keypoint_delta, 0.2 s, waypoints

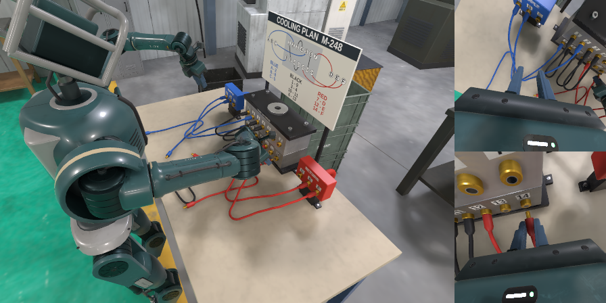R 175 745 776, 52 82 25, 44 -1 -90, 16. L -111 518 1029, 27 92 29, 71 1 -70, 28. Base. Camera 808, 0 67 75, 100 -1 0

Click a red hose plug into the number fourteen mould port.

R510500505507500486493500514
